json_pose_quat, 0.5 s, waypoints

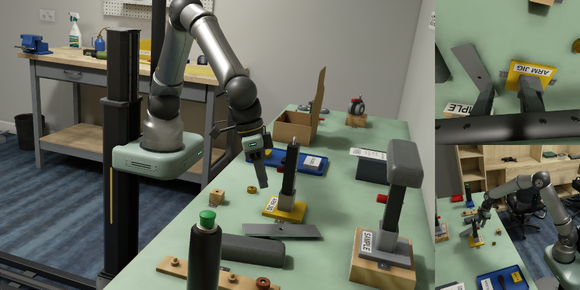R 499 -371 101, 35 1 -94, -25 96 -9, 42. Base. Camera 705 -1361 520, -30 90 -32, 94 34 7
{"arm": {"position": [0.499, -0.371, 0.101], "rotation": [0.174, -0.132, 0.976, -0.020], "gripper": 0.042}, "base": [0.000, 0.000, 0.000]}

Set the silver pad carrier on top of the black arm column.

{"arm": {"position": [0.542, -0.450, 0.073], "rotation": [0.218, -0.216, 0.950, 0.051], "gripper": 0.068}}
